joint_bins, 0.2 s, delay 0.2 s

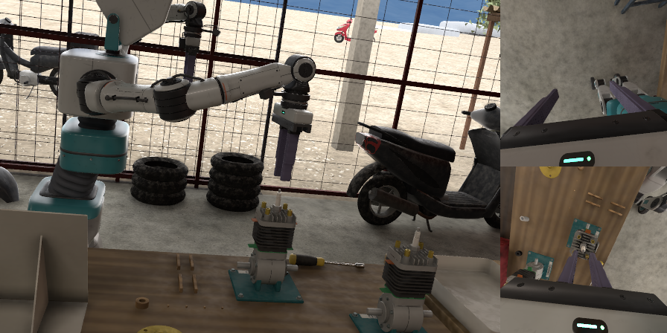R joints 102 55 -80 64 -92 111 -1, 520 -459 307, -1 0 -100, -18 98 0, 29. L joints -8 127 40 111 -45 99 -139, 324 299 416, 0 0 -100, 0 -100 0, 128. Torso joints 395. Base. Camera 165 -1718 638, 20 95 -24, 97 -18 14

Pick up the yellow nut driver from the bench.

128 129 128 129 128 128 128 57 129 128 128 129 128 128 128 255 128 153 128 128
